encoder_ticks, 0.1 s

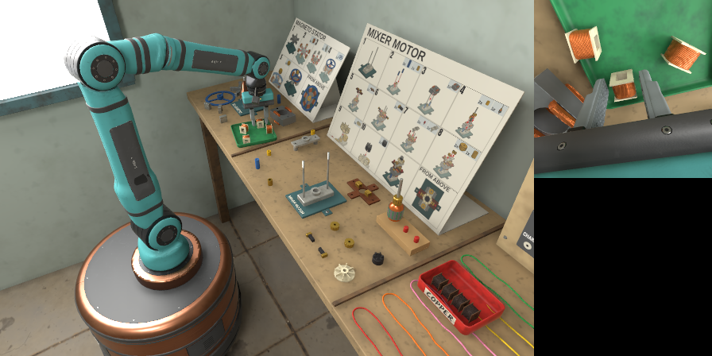R joints -45 -6 120 0 66 -59, 421 355 30, 0 0 -100, -97 -23 0, 38. Camera 545 -952 802, -7 78 -63, 100 3 -7
1541,1981,3412,2047,2798,1382,38

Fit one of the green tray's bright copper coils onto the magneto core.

1541,1981,3411,2047,2800,1382,0
